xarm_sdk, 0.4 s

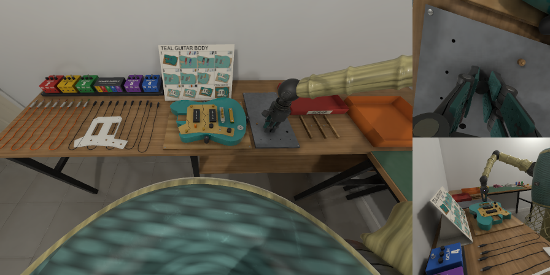R 638 -261 39, 0 0 -100, 99 13 0, 17. Base. Head 7 55. Camera 123 8 635, 57 7 -82, 12 -99 0
arm.set_servo_cartesian([637.6, -261.0, 39.4, -179.8, 0.2, 97.7])
arm.set_gripper_position(131)
base.move(0.0, 0.0, 0.0)
head.move(6.8, 55.0)

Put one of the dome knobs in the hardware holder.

arm.set_servo_cartesian([636.8, -261.0, 32.4, -179.9, 0.2, 97.7])
arm.set_gripper_position(65)
base.move(0.2, 0.0, 0.0)
head.move(6.8, 54.9)
